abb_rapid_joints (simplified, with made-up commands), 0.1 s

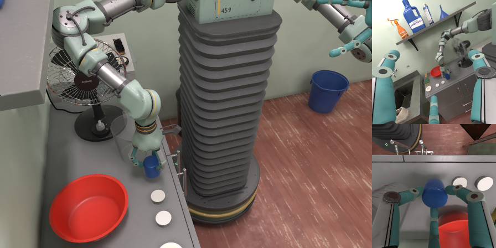R joints 86 65 -119 107 -122 70 -123, 408 -389 92, 0 0 -100, 87 -50 0, 50, tips 0 -32 146, 30 17 146, -28 17 146. L joints 57 26 -15 95 -90 101 -153, 476 76 535, -18 -98 -7, -98 18 9, 142, tips 0 82 147, 71 -41 147, -71 -41 147. Torso joints 499. Camera 1036 -442 842, -70 19 -69, 27 96 -1
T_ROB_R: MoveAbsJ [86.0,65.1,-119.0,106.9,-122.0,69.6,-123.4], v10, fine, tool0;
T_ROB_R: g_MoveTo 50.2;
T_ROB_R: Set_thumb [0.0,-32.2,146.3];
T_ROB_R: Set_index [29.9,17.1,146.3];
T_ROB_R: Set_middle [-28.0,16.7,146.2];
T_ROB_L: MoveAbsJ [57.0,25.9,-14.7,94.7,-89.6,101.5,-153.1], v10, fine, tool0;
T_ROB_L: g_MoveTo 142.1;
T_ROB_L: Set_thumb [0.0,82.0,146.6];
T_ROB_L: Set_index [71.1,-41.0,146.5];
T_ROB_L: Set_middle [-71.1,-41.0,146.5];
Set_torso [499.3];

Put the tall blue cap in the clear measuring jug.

T_ROB_R: MoveAbsJ [97.3,68.0,-120.9,112.0,-119.1,80.4,-124.1], v500, fine, tool0;
T_ROB_R: g_MoveTo 35.4;
T_ROB_R: Set_thumb [0.0,-21.3,143.2];
T_ROB_R: Set_index [16.1,8.9,141.9];
T_ROB_R: Set_middle [-14.3,8.4,141.2];
T_ROB_L: MoveAbsJ [57.4,25.9,-14.7,94.5,-89.6,101.5,-152.8], v20, fine, tool0;
Set_torso [496.3];
